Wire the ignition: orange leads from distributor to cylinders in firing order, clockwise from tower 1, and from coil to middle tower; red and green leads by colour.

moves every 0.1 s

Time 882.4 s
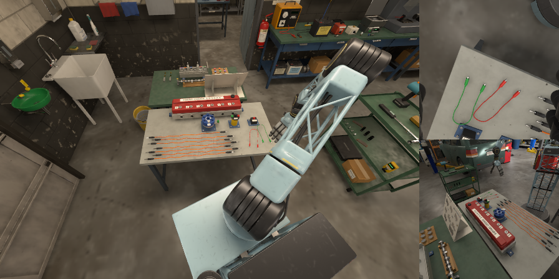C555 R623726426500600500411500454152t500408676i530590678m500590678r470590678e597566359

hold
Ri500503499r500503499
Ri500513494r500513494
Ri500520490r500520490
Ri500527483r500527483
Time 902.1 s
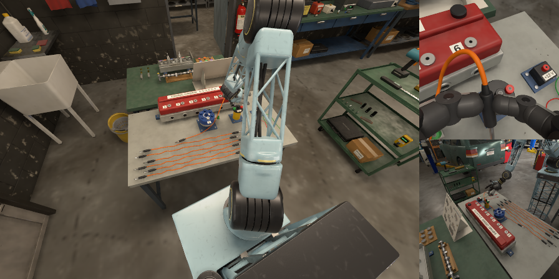C555 R536686474524569568596494473008t500482656i530594676m500513659r470595676e532540367

R502500532524499495500e512530526
R501500539529499494500e488541535
R499502543533498493500e474552541
R499504543532498493500e478560542
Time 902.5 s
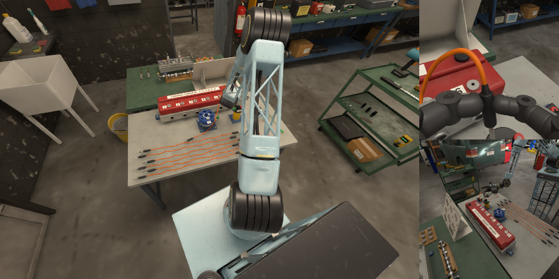C555 R537686489527539588596496473008t500482656i530594676m500513659r470595676e531554380

R502506540530499494500e481564540
R502506537527500494500e483566536
R498508535525499495500e485566531
R497508532517499496500
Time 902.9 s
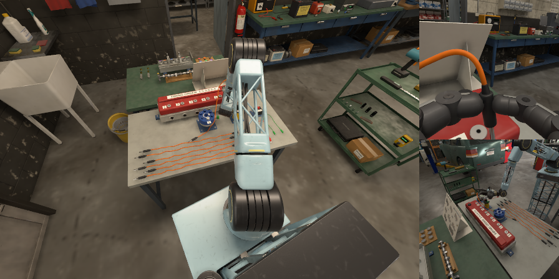C555 R537687504527503596596499473008t500482656i530594676m500513659r470595676e525579393

R500507527
R500503517
R500502507
hold
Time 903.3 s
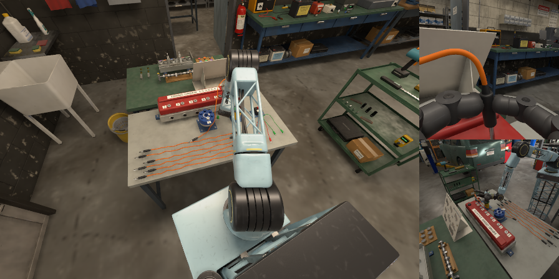C555 R537689512526495596596500474008t500482656i530594676m500513659r470595676e524587396

R502500500
hold
Ri500511495r500512494
Ri500519490r500519489
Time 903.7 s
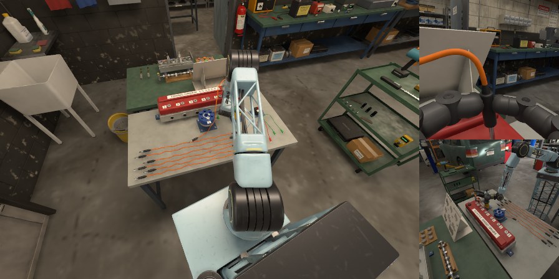C555 R537689512526495596596499474008t500482656i530597675m500513659r470597675e524587396

Ri500518489r500518489
Ri500518488r500517488
Ri500514489r500515489
Ri500511491r500511491
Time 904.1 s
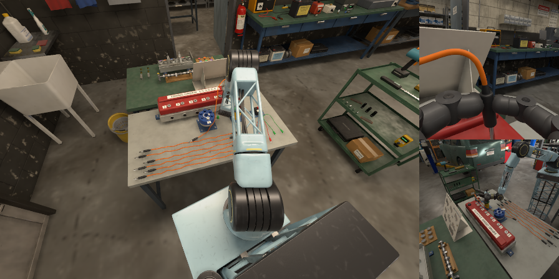C555 R537689512526496596596499474008t500482656i530622660m500513659r470621660e524587396

hold
Ri500506495
hold
R499499499
